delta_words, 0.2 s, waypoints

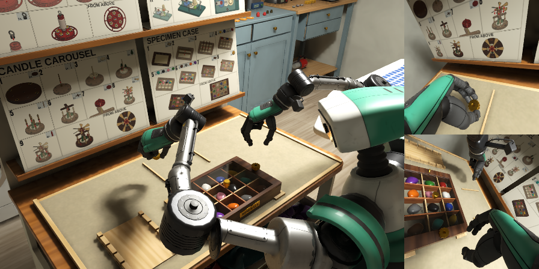R 181 580 961, 0 100 1, -100 0 9, 33, tips 15 23 124, 23 71 126, 6 71 126, -10 40 66, -21 40 59. L -135 602 917, -4 94 34, 99 7 -10, 19, tips 15 -29 124, 24 -63 126, 6 -64 126, -9 -41 57, -21 -41 52. Base. Camera 709, 0 50 87, 100 -1 0

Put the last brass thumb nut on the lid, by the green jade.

R left 10 down 38 near 48 ccw 13 close 1t500500500i500500500m500500500r500500500l500500500 L right 90 near 130 cw 21 tipright 1 close 14t502486497i500507499m500506498r499497498l500499499 B500500500
